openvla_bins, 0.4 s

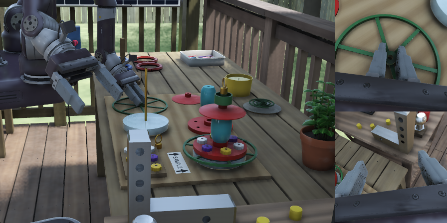R -144 -27 932, 63 72 -30, -65 27 -71, 94. L -99 -40 1635, 60 76 -23, -61 26 -74, 21. Camera 557, 2 -94 -34

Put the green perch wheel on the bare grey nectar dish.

128 128 128 128 128 128 255 129 122 126 128 128 128 27
